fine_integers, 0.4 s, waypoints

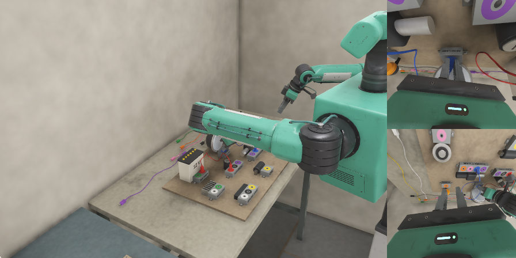R 553 -295 1062, 40 21 -89, -47 88 0, 22. L 683 -36 905, 57 -4 -82, 6 100 0, 11. Base. Camera -281 982 1740, 68 -58 -46, -67 -74 -6
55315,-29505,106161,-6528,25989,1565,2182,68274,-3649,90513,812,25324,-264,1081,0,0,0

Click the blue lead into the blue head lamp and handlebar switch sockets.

55312,-29487,106123,-6533,25988,1560,2182,68272,-3664,90603,816,25337,-251,2181,-3,12,-2
